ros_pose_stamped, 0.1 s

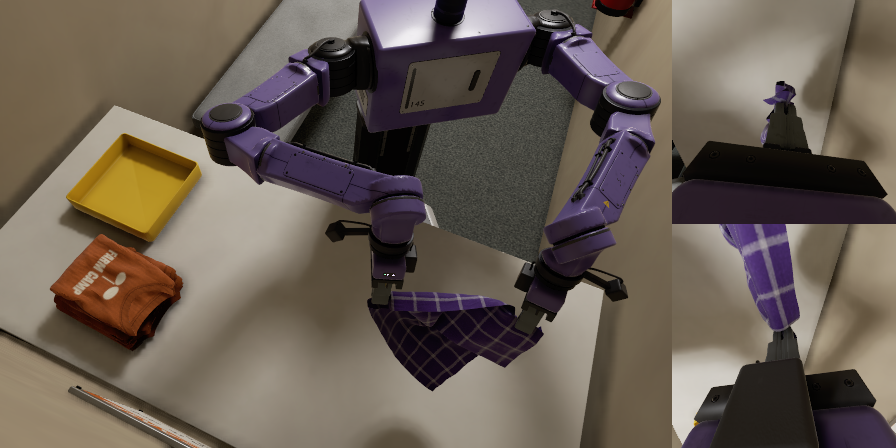R 555 -260 332, 31 -10 -95, 91 -24 32, 2. L 653 -23 325, 30 -13 -95, 67 -68 30, 3. Base. Camera 812 -414 1093, -47 12 -87, 21 98 2
right_pose: {position: {x: 0.5546, y: -0.2605, z: 0.3322}, orientation: {x: 0.782, y: 0.602, z: 0.095, w: 0.134}}
right_gripper: {position: 0.0022}
left_pose: {position: {x: 0.6527, y: -0.0234, z: 0.3253}, orientation: {x: 0.909, y: 0.383, z: 0.115, w: 0.118}}
left_gripper: {position: 0.0032}
base: {forward: 0.0000, left: 0.0000, turn_left: 0.000}

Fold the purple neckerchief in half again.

right_pose: {position: {x: 0.5723, y: -0.2749, z: 0.3472}, orientation: {x: 0.783, y: 0.589, z: 0.114, w: 0.164}}
right_gripper: {position: 0.0051}
left_pose: {position: {x: 0.6682, y: -0.0272, z: 0.3416}, orientation: {x: 0.875, y: 0.442, z: 0.134, w: 0.147}}
left_gripper: {position: 0.0061}
base: {forward: 0.0001, left: 0.0000, turn_left: 0.000}
